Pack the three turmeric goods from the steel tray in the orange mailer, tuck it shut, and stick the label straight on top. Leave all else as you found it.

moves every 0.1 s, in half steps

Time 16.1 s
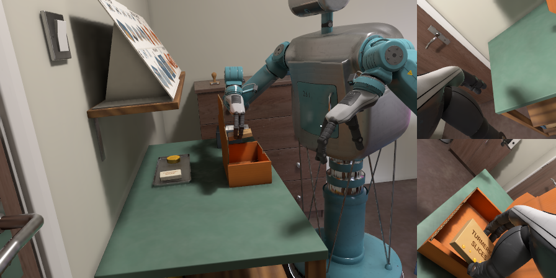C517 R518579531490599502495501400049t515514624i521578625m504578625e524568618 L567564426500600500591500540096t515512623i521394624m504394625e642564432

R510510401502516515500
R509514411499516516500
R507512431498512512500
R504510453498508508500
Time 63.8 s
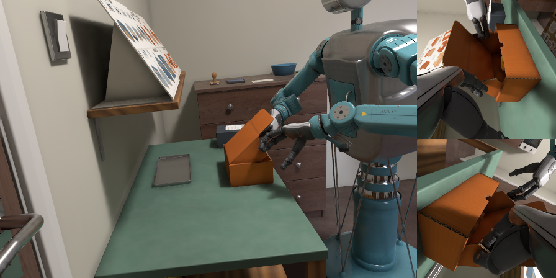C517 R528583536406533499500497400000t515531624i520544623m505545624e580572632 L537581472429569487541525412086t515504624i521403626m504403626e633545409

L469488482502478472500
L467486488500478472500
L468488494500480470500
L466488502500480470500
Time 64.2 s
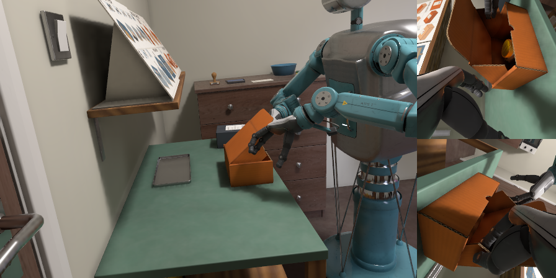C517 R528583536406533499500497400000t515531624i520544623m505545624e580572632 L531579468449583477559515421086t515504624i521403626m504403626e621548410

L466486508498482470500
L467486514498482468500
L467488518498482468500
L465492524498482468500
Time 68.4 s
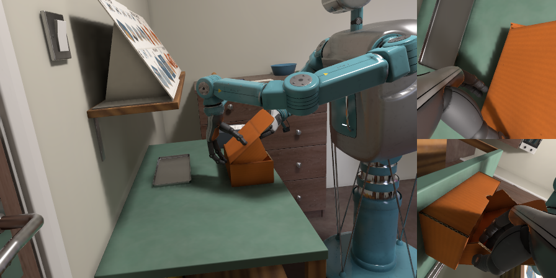C517 R528583537406533499500497400022t515528624i521565625m504565625e580572632 L509584500561574471567433468086t515504624i521403626m504403626e557536468

R504498506500498496500
R510494507500496492500
R521488509497494484500
R533482508497492476500
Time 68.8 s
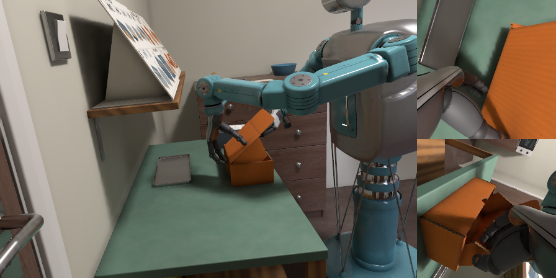C517 R532581538409541495504495400022t515528624i521565625m504565625e579570635 L509584500561574471567433468086t515504625i521403626m504403626e557536468

R538478506496490470500
R538478504496490466500
R534478504498490464500e471456514
R530474502500492464500 Lt500499500
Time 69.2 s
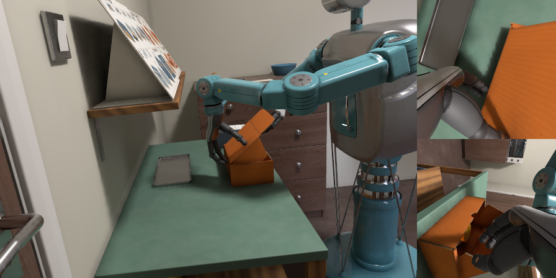C517 R540577539423562487509491401022t515528624i521565625m504565625e575562639 L509584500561574471567433468086t515503625i521403626m504403626e557536468

R528474498500494462500
R524474493500494462500
R517474491502496464500
R515476489504498462500 Lt500499500
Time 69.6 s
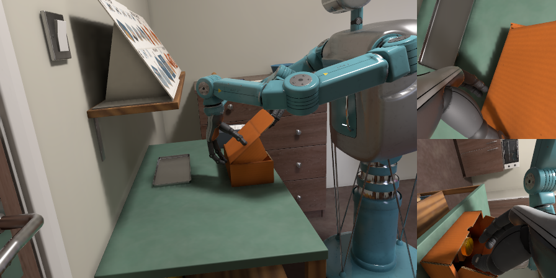C517 R546572537443581485510489401022t515528624i521565625m504565625e568554638 L509584500561574471567433468086t515504625i521403626m504403626e557536468

R513476487504498462500
R509476485504498464500
R507478484506500464500
R505478482506500462500 Lt501498500
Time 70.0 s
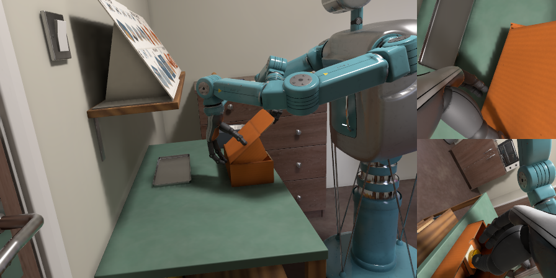C517 R549568534467594488507490401022t515528624i521565625m504565625e561548632 L509584500561574471567433468086t515504624i521403626m504403626e557536468

R505478480506500462500
R503478480506500464500
R501480480506500464500
R501480480506500464500
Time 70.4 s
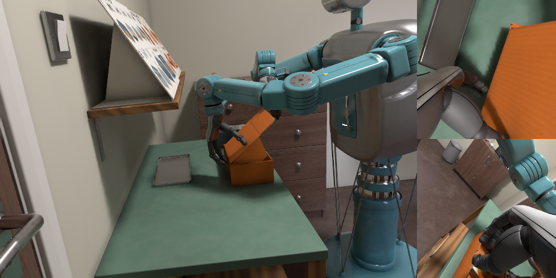C517 R550564530495600492505492400022t515528624i521565625m504565625e556544625 L509584500561574471567433468086t515504624i521403626m504403626e557536468

R499480480506500464500
R497482480506500464500
R497484480506502466500
R495484478506502466500
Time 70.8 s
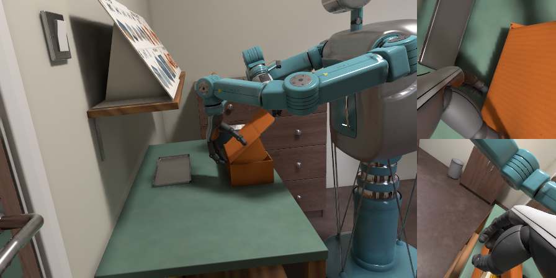C517 R551560526522598496503496400022t515528624i521565625m504565625e553542616 L509584500561574471567433468086t515504624i521403626m504403626e557536468

R495484478506500464500
R493486478506500464500
R491488479506502466500
R489490481506502466500
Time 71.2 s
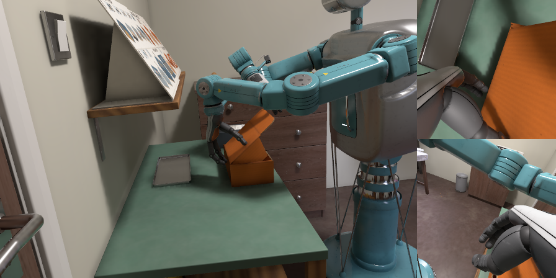C517 R550556521547588500501499400022t515528624i521565625m504565625e551541607 L509584500561574471567433468086t515504624i521403626m504403626e557536468

R489492483506500470500
R491496487505500478500 Lt500499501
R496498492503502488500
hold
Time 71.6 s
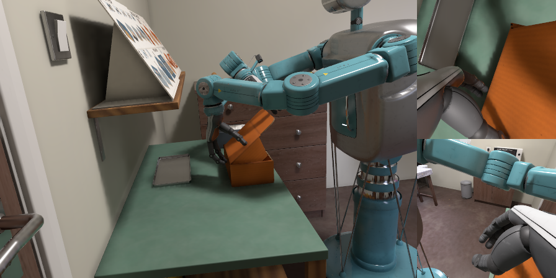C517 R549555519559580502501502400022t515528624i521565625m504565625e551540600 L509584500561574471567433468086t515504625i521403626m504403626e557536468

hold
R500500500500500500500 Lt501499500
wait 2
R494508498e498496500
R488516499e500498498 L500500500500502502500t501501500i500498500m500499500
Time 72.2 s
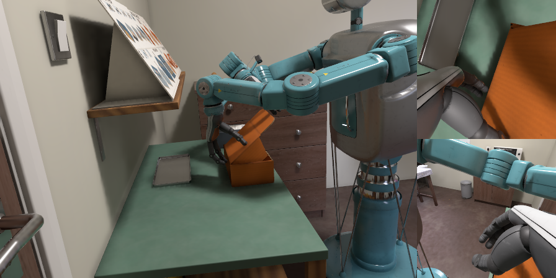C517 R548556519560580502501502400022t515528624i521565625m504565625e551540600 L509584500561574471567433468086t515504625i521403626m504403626e557536468

R488516499 L500500504502508504500
R492514500 L502500508502516506500t500503500i500497500m500497500
R500518500500500506500m500500501 L503500510502518506500
R504526500501500512500 L500502508502516504500t501503500
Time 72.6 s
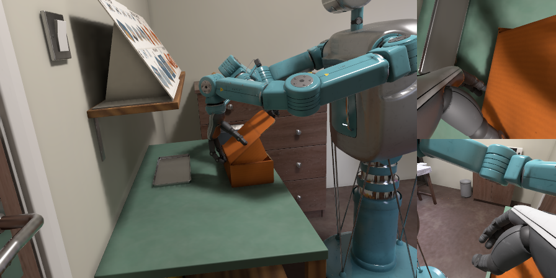C517 R547559519557582502502502400021t515528624i521565625m505564625e551541600 L510584501554577466565436460092t514507625i521399626m504400626e557537467

R508528498499500514500m499501501 L500500504502510502500
R506530498499502516500 L500500502t501500500
R504532498501502518500 Lt500493501i501505501m500502500
R502534498501502520500m499501500
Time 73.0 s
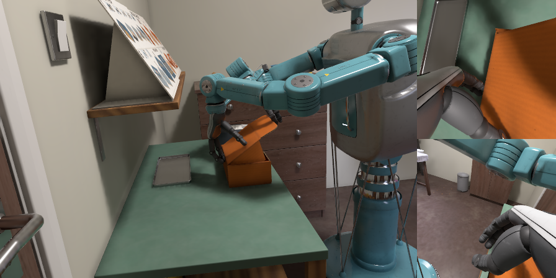C517 R549565518547588502502501400021t515528624i521565625m505565625e552543603 L509584501552578465565437458090t516504625i519396625m504400626e557537467

R498534498501502520500
R494532498501502520500m498501500 Lt499504499i502504501m500499500
R492530498501504520500m498501500 Li503506502
R490530499501504518500 Li503508502
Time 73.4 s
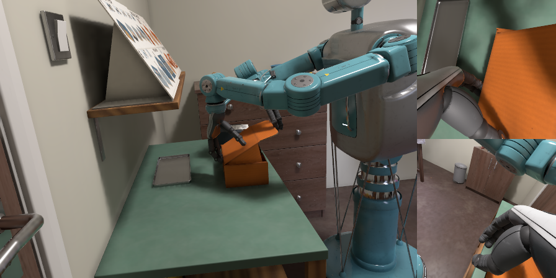C517 R550571517533594501502500400022t515528624i521565625m505566625e553545605 L509583501552578465566438458094t515505625i518392623m504400625e557537467

R490528499501504520500 Li504511503
R488528499501504522500m497500500 Lt500501500i504513503
R486528499501504524500 Li504515504
R484528497500506526500m497500500 Li504516504
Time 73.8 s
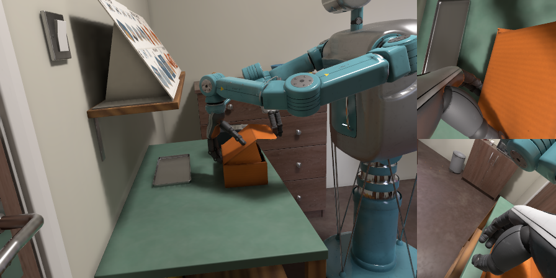C517 R548576516517599501503500400022t515528624i521565625m504566625e553546607 L508584501552578465566438458096t514507624i519393623m504400625e557537467

R482524497500506530500e499496512 Li505516504
R478520497500504534500m498499500 Lt502499500i505517504
R474514496498504534500 L508504500502502498500i504517504
R474512496498504532500m498499500 Lt504495502i503516504
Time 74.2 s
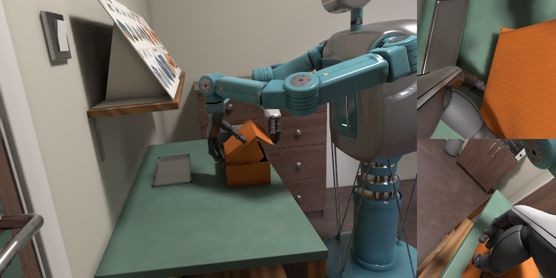C517 R545581515493600500502500400022t515528624i521565625m504565625e553546609 L509583501553577465565436458096t512515622i522401626m504400626e557536468

R470508496498498528500 Lt505490503
R466504496499492524500 Lt506487504i502511502
R466502498499490522500 Lt507484505i501509501
R472500498499490520500 Lt507482505i500507501
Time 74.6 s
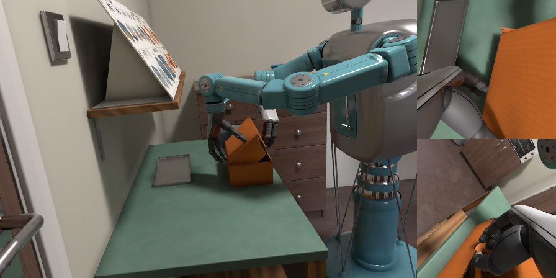C517 R539583515477597499510502400021t515528624i521565625m503564625e553546609 L509583501553577464564436458096t512516621i523405627m504400626e557536468

R480502499499494514500 L508510502506496508500t508480505i500505500
R490502499m499501500 L510512499509494513500t509478505i499504500
R494502498498500504500 L512514497511492517500t510477505i500502500
R496506498500498506500m500501500 L512512497511492517500t506483503i499499500
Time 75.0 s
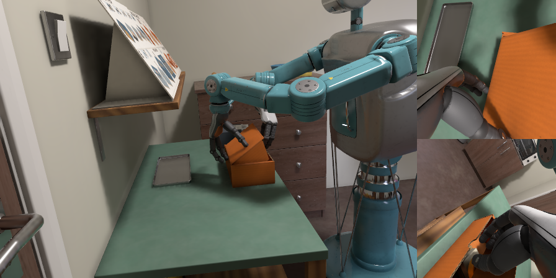C517 R537584515472596499512503401022t515528624i521565625m503565625e553546609 L510584501548583471571444457083t517502625i522407627m504400626e559539462

R500506500500496506500m500501500 L510510499511494517500i499497500
R504504500 L510512499511494519500t503492501i499496499
R506504502 L508512500511494519500t503494501i500496499
R506504500500500502500m501500500 L508512500511494517500t503496501i500496499
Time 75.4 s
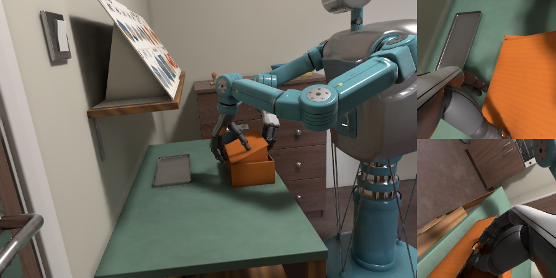C517 R538586515470595499514503401022t515528624i521565625m503566626e554547609 L511585501538590478579457456084t517500626i521403626m504400626e563544453

R502500500 L506512500507496512500t502497501i500496500
R498498500 Lt502498501
Rm500499499 Lt502499500
Rm500498499 Lt502501500
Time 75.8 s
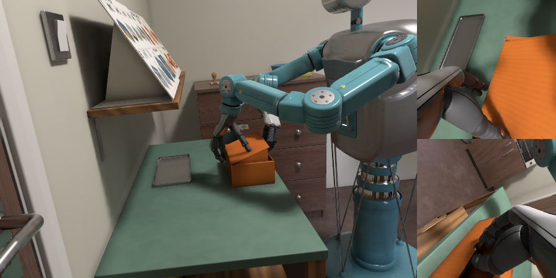C517 R539586515469595499514503401022t515528624i521565625m505567626e554547609 L512586502535592480580460456086t516501626i522399626m504400626e565545451

R498496500 Lt502506499i500497499m500496500
R512488503m499498499 L504510500502498504500t502508499
R525480509t500498500i500502500m499500499 L504510498504496508500t502508498
R529478518494502500500 L504510498507496514500t502505498
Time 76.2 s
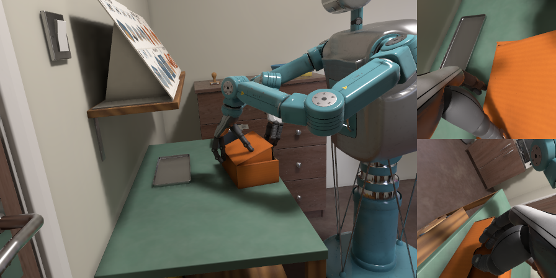C517 R542584516469595498514503401023t515528624i521566625m504565625e554547610 L512587502532593483582463456096t517511624i522398625m504396626e566546449

R524480529490504501500m500502500 L506510498509496517500t500503499
R511486543482508501500m500502501 L506512498511494519500t499500500
R497492554472512502500 L506512496511496519500
R488494561468514502500 L504514498509498517500t500498501
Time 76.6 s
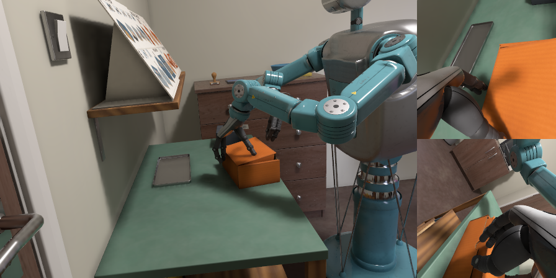C517 R544581525467593485507487401026t515527624i521567625m504567625e559551624 L512589502520597490587478456096t517512623i522398625m504396626e571550443

R486496563468514502500 L504512498507498518500
R486496561468512502500 L504510496507498516500t499498501
R486496561468512502500 L502508498507500512500t499497501
R486498563468514502500 L500508498504500508500t498497501
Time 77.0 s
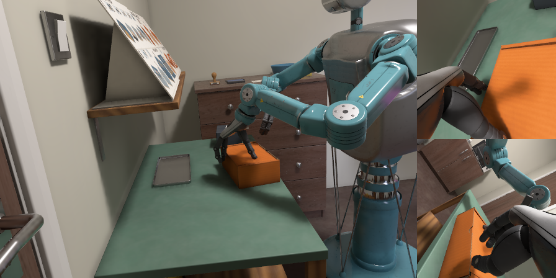C517 R541580538463587467498463407026t515527624i521567625m504568625e573554644 L513590502511599495589488456096t517512623i522398625m504396626e575553439

R488498563466514502500 L500504498502502506500
R488498561466512502500 L500490498502506504500
R490500559468512502500 L498474496502510504500t498495501i500501500m500502500
R494502558468514500500 L498462492502516506500t499496501m500501500
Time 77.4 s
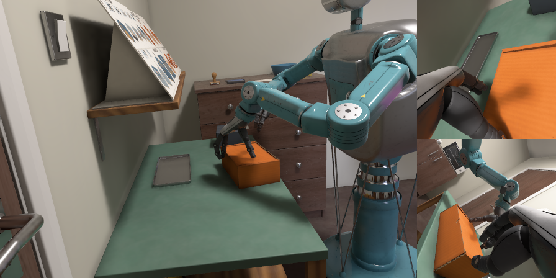C517 R538579551458576450490442419026t515527624i521567625m504568625e588552658 L512586501508600495587491451095t515508624i521400626m504397626e576552438

R497502556466514500500 L501460488502524506500t500483503i499510502m500507500
R499504554466514502500 L507474482504528506500t500499500i500497499m500502500
R503506554468514502500 L513490477504532506500t500494501i500497499m500502500
R509504550474520504500 L515498475504532506500t500486501i500502500m500504500
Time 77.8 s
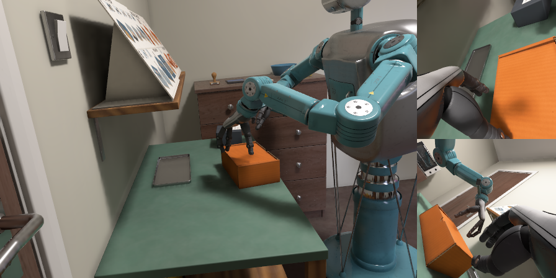C517 R539579562451562438483424437026t515527624i521567625m504568625e600549666 L514581497502600497574496433084t515501625i521405627m504400626e578549433

R511506545480526503500e575524510 L514500473504532506500t500505499i500495498m500499500
R515508543484530501500e576526503 L514500471502534508500m500499500
R517508543486532501500e574522502 L514500471502534508500
R518510541486534501500e568518500 L514500473504532506500
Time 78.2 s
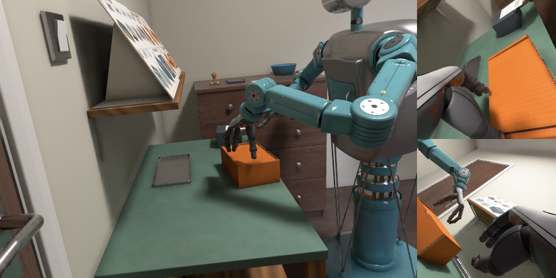C517 R542580572437554444471417452026t515527624i521567625m504568625e616554667 L517581491496600500555502417088t515506625i521405627m504400626e584548427

R520510541484534501500e560510498 L514498473504532506500
R524512539484534501500 L514500473502532506500
R528514536486532501500 L514502473502532506500
R528514536486532501500 L511500479502526504500
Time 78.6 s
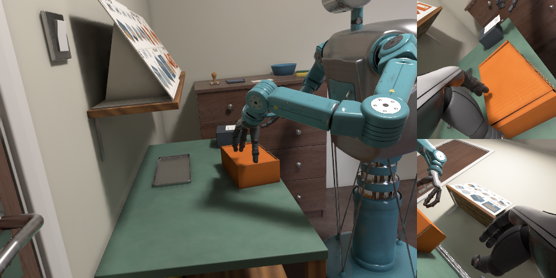C517 R547582581425548455462413470026t515527624i521567625m504568625e628555666 L520581486492600504534506406089t515507624i521404627m504400626e588548424

R528514536486532501500 L509500483502518504500
R530512536486532501500 L506500492502510502500
R528512534484532501500 L502500498500504500500
R524512533484532501500
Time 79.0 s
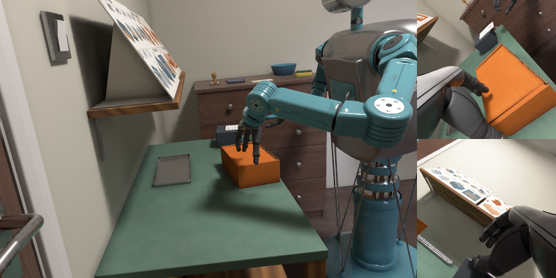C517 R552585589415543469458410490026t515527624i521567625m504568625e638557664 L520581484491599505528507404089t515507624i521404627m504400626e589548423

R518514531486532501500
R504514528490526501500
R487514523492518500500
R473512514
